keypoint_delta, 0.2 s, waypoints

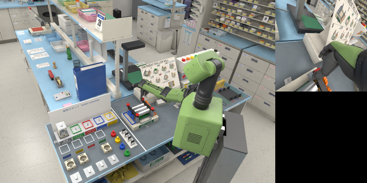R 108 1068 1413, -3 100 0, 34 1 94, 60, tips 19 -2 124, 24 72 125, 6 73 125, -10 40 66. Base. Camera 1209, 3 58 81, 100 -5 0

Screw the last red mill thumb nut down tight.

R508500485515501531493499469t498535498i500500500m500500500r500500500 B500500500
